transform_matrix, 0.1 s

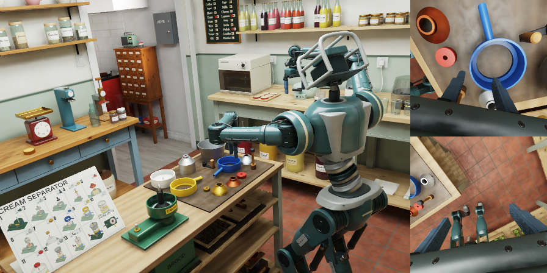R 476 -203 397, 0 0 -100, 0 -100 0, 110. L 522 198 110, 0 -1 -100, 99 -16 0, 50. Base. Camera -955 1119 870, 83 -43 -35, -49 -87 -10
right matrix: 1.000 -0.001 0.001 0.476 -0.001 -1.000 0.000 -0.203 0.001 0.000 -1.000 0.397; gripper: 0.110
left matrix: 0.162 0.987 -0.003 0.522 0.987 -0.162 -0.009 0.198 -0.010 -0.001 -1.000 0.110; gripper: 0.050
base: 0.000 0.000 0.000

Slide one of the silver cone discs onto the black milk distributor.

right matrix: 1.000 -0.001 0.000 0.476 -0.001 -1.000 0.000 -0.203 0.000 0.000 -1.000 0.397
left matrix: 0.154 0.988 0.002 0.544 0.988 -0.154 -0.012 0.148 -0.011 0.004 -1.000 0.099
